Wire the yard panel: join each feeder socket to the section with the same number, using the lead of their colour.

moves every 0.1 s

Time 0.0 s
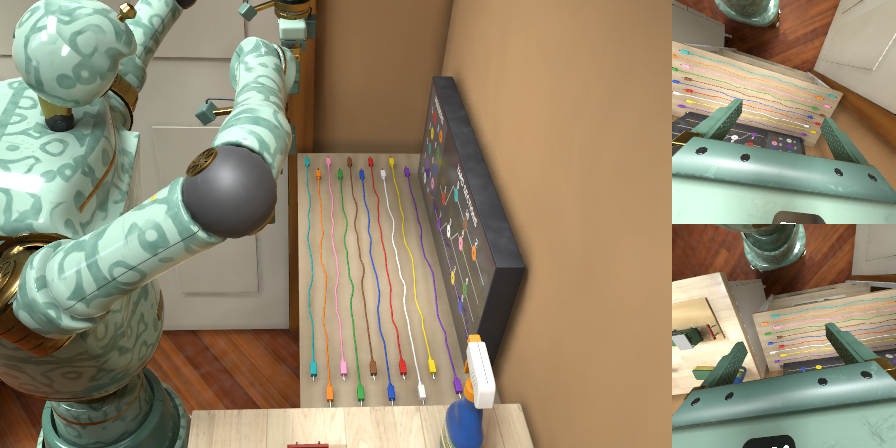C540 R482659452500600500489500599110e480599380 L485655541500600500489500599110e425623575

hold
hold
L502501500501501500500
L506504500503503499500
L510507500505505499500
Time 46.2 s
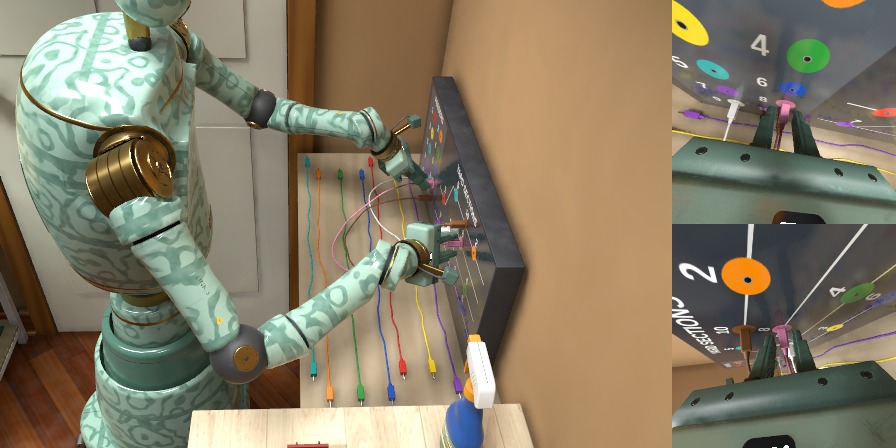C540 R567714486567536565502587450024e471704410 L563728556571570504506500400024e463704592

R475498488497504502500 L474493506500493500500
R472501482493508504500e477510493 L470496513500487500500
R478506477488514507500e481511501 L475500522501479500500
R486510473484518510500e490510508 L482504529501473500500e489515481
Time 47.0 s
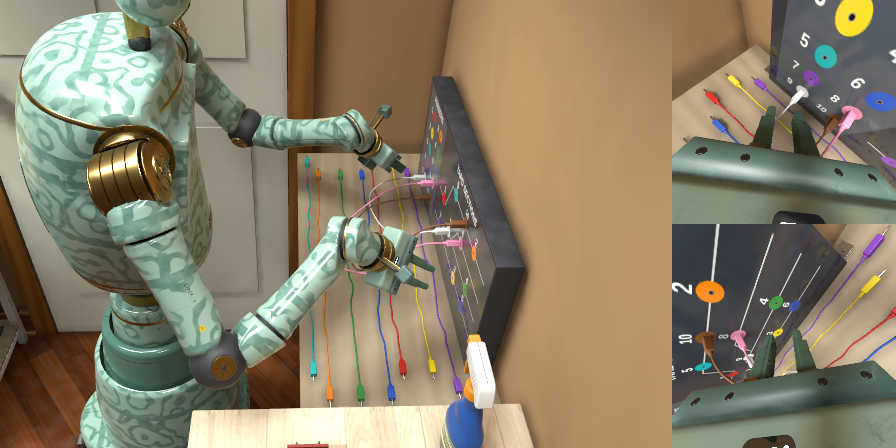C540 R554720467573566519461562431024e464711413 L548730575556570543561500421024e455712583

R499517471481521511500 L493508534500471500500
R500518471481521511500 L494508534500470500500
R500520472482520511500 L495508533501470500500
R501521474482520511500 L496508532501471500500
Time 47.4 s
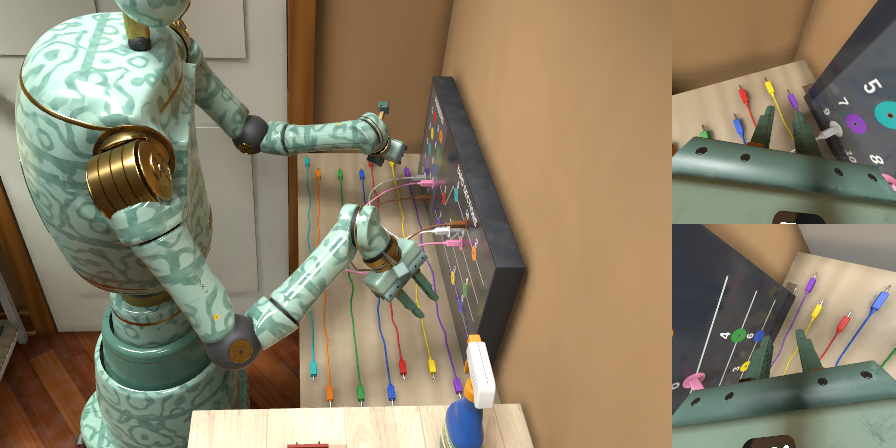C540 R553727455561577480433535434033e468713424 L546734590533571563588500453027e460711575

R502522475481520511500 L496508533500471500500
R502523477482520511500 L497510533500471500500
R504524480483519510500 L500513529500473500500
R506525484485516509500 L503515525500477500500
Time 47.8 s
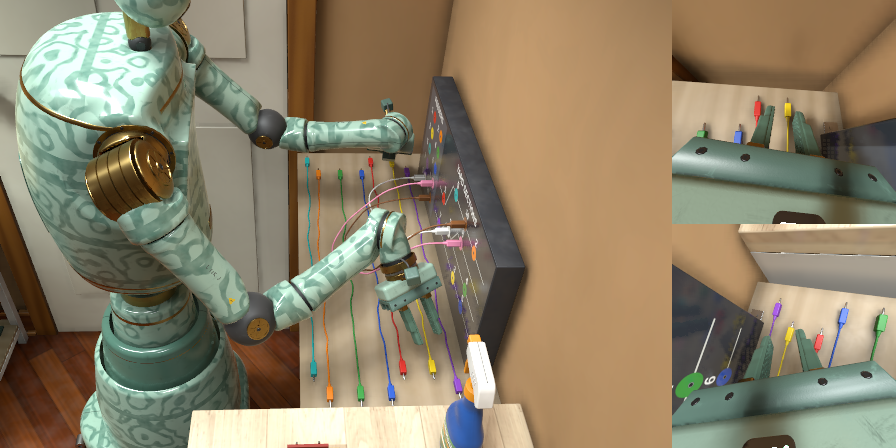C540 R555737445538575446413509451033e474712437 L546738604505571571600500493027e471702571

R507522491490509505500 L506516517500486500500
R507518495496504502500 L507515510500494499500
R504510498 L504509504
R501503499500500500500
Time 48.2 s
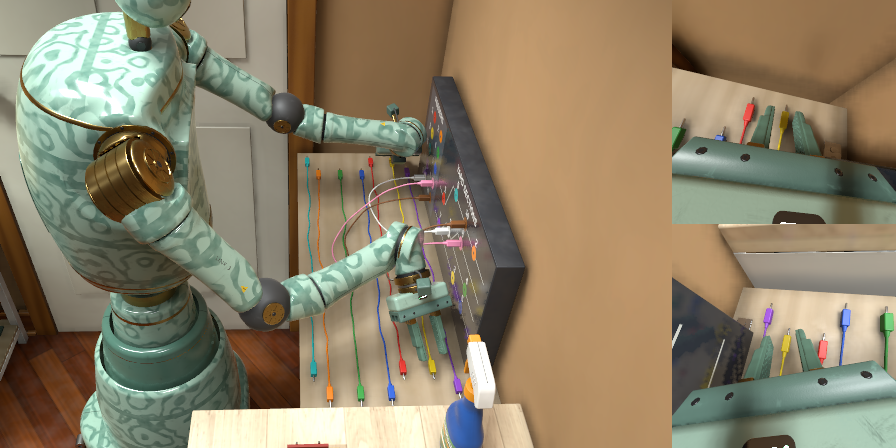C540 R557745442529571436409500459033e479709441 L548744609496570571600500506027e479693572

L500500500500500500500
L500500500
R500500500
hold
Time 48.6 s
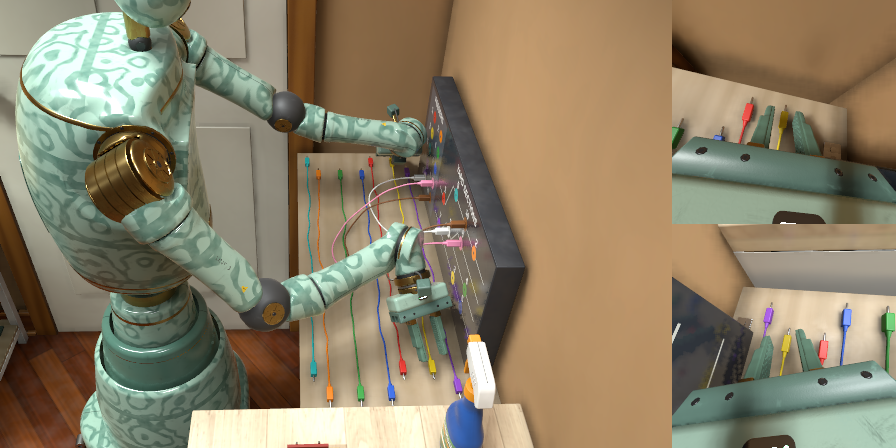C540 R557745442529571436409500458033e479709441 L548744609496570571600500506027e479692572

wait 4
L499499500
hold
hold
hold
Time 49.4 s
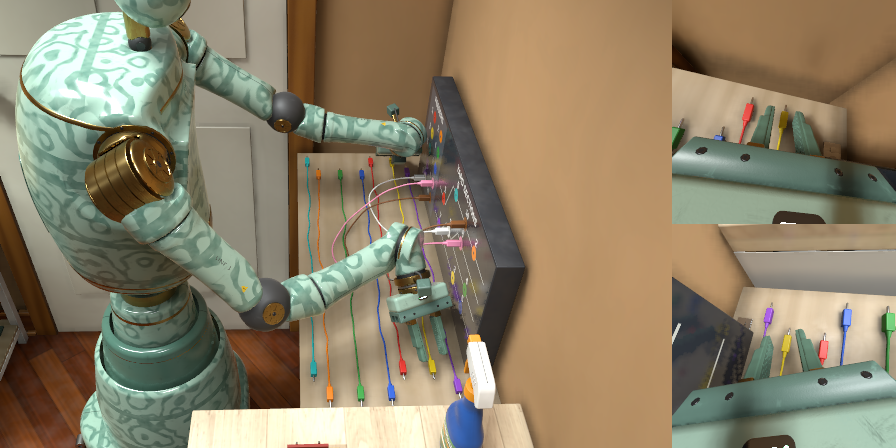C540 R557745442529571436409500458033e479708441 L548744609496570571600500506027e479692572

R499506500 L500506500500501500495
R499512501500501500500 L500512500
R499515500 L501515500499501500500
R500514501499501500500 L501514500
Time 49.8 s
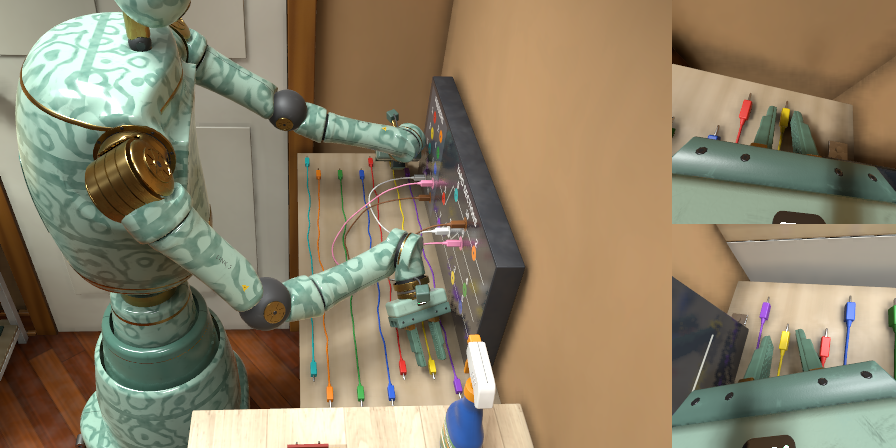C540 R557750442529571436409500459033e479708441 L549749609496571570600500505022e480691571

R500511500 L500512499
R500507500 L500508499500501500500
R499503500 L500504499
R499501500
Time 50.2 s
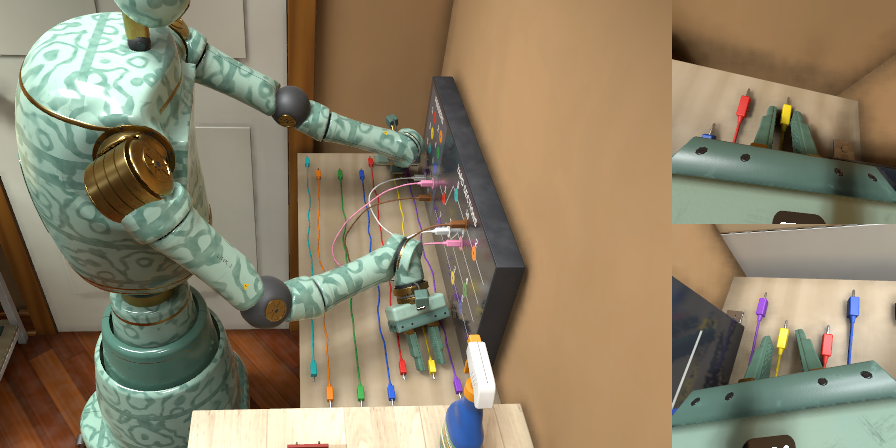C540 R557753442528570435408500460033e480708442 L549752609497571571600500504022e482688570

hold
R500501500501500500467 L500502500499500500478
hold
hold
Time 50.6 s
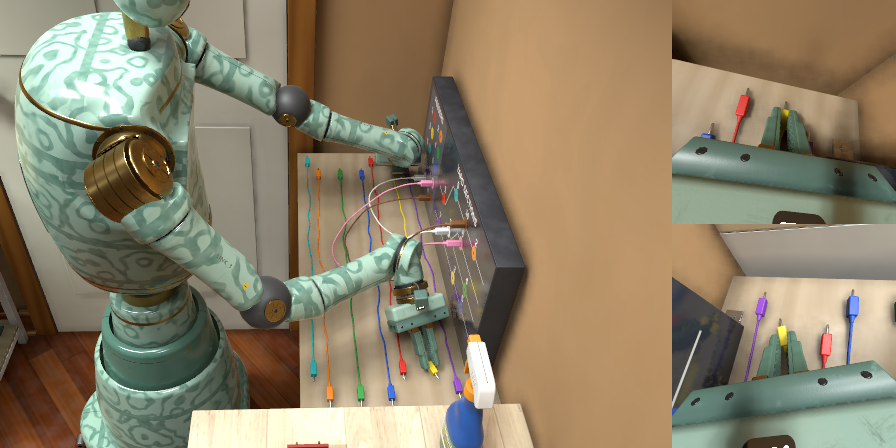C540 R557753442528571435408500460011e479708442 L549752609497571571600500504011e483688570

L499502500500500500500
hold
hold
L499502500500500500510
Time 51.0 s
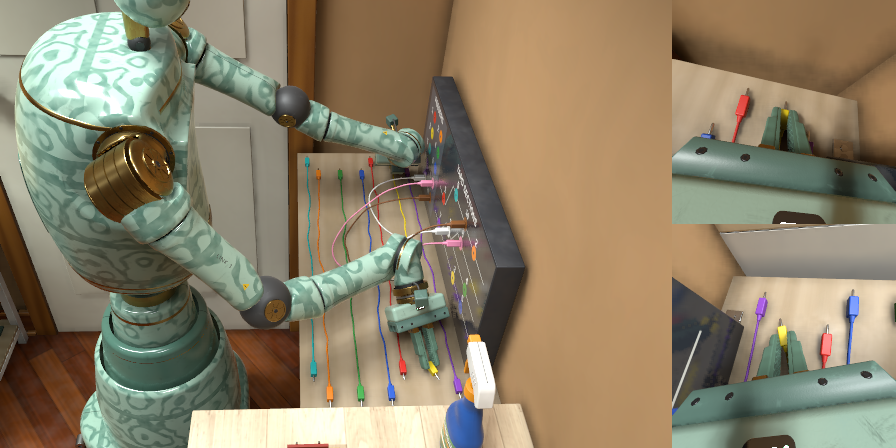C540 R557753442528571435408500460011e479708442 L549752609497571571600500504011e482688570

L499502500500500500509
hold
hold
L500501500
L500499499
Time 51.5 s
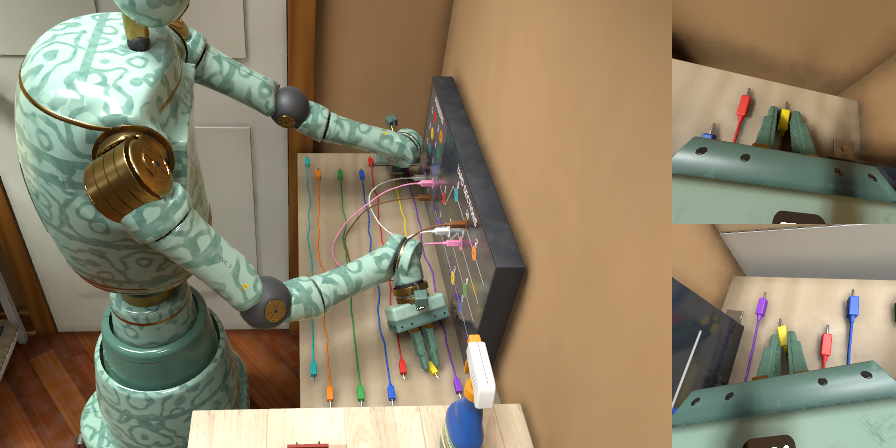C540 R557753442528571435408500460011e479708442 L549752609497570571600500504020e482688570

L500497497
L500497496
L500499495
L500502497
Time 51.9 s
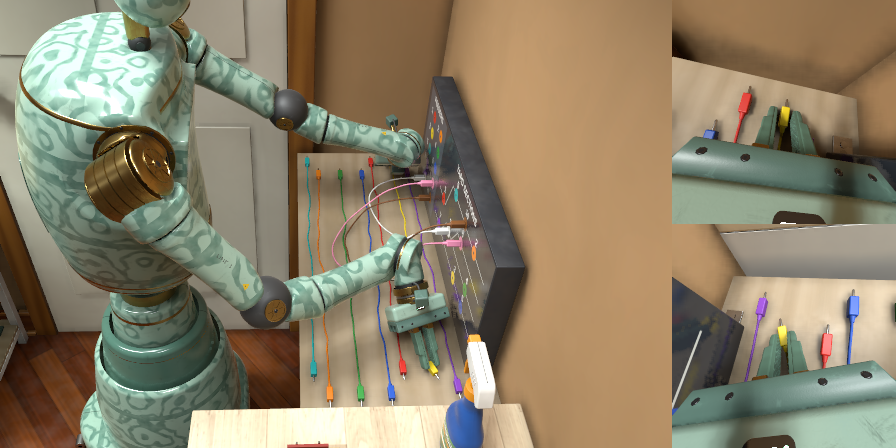C540 R557753442528571435408500460011e479708442 L549751607497571571600500504020e481690570

L500503499
L500502500
hold
hold
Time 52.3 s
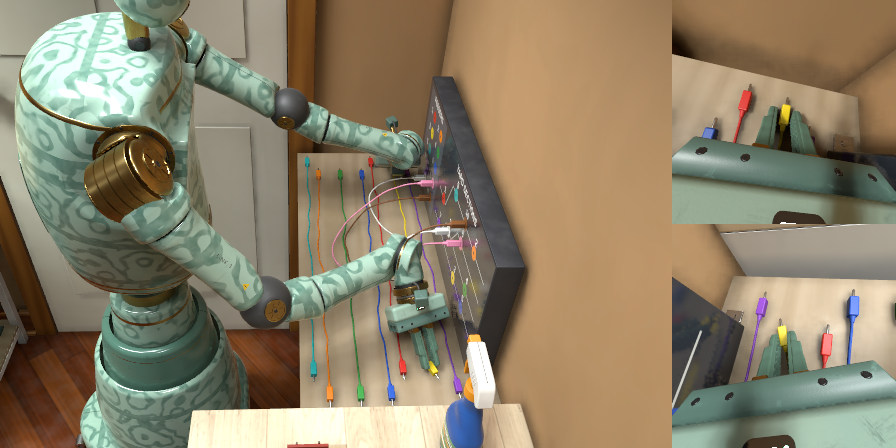C540 R557753442528571435408500460011e479708442 L549752607497570571600500504020e482689569

L500501500499500500480
hold
hold
hold
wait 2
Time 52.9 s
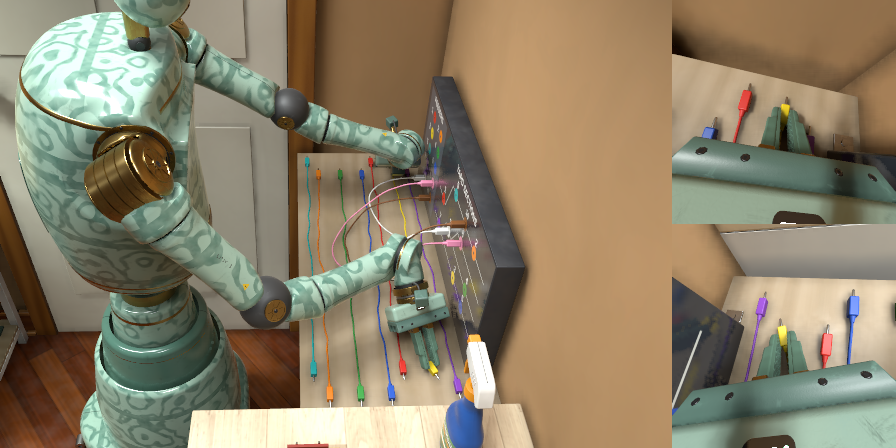C540 R557753442528571435408500460011e479708442 L549752607497571570600500504011e482689570

R497492501 L497492499
R494484502501499500500 L494481498500502500500
R493479505505494501500 L490473497500508500500
R492478508509489501500 L488471495500514500500
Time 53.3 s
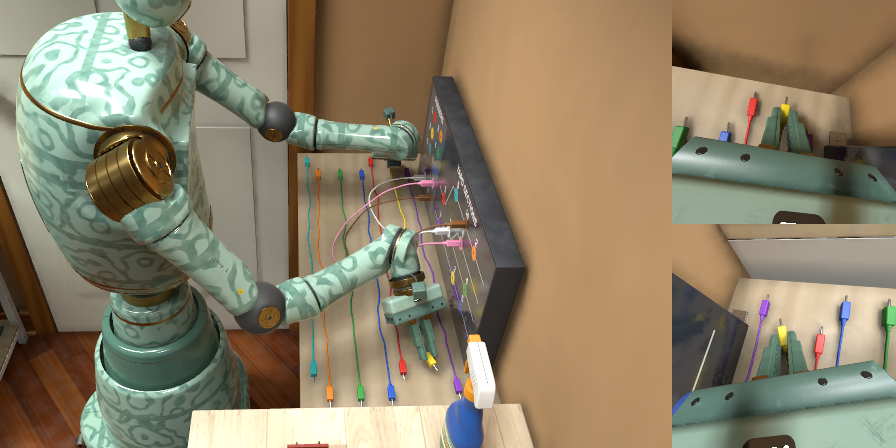C540 R555746444532574441411502454011e477710440 L546744606503572570600499496011e474699572

R493480512513485500500 L488471492501519500500
R495483517517482500500 L489471490501523500500e465526515
R497487521520481499500 L489471488501526501500
R498489525522480497500 L490471485500527501500
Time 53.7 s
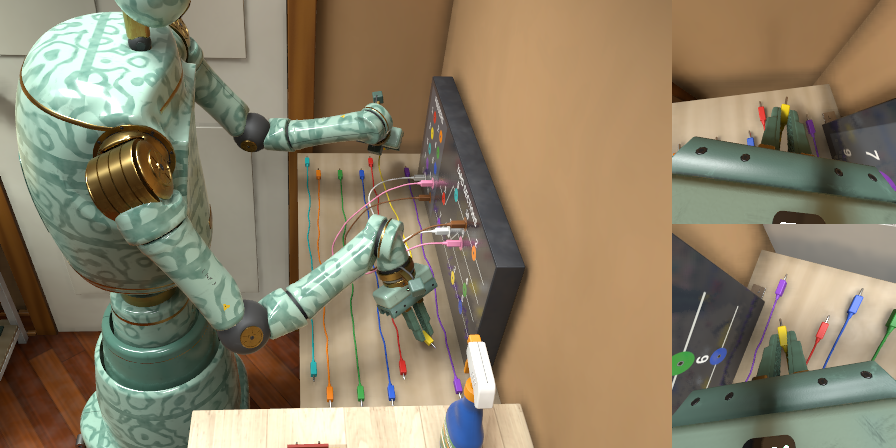C540 R553740451544585471426517435011e471712431 L542732601527571565593500462011e459711577

R500492526522481495500 L492473482500527500500
R501494527522482493500 L493473480500528500500
R502496527522483492500 L494474479500528501500
R502496527522484490500 L496474478500528501500
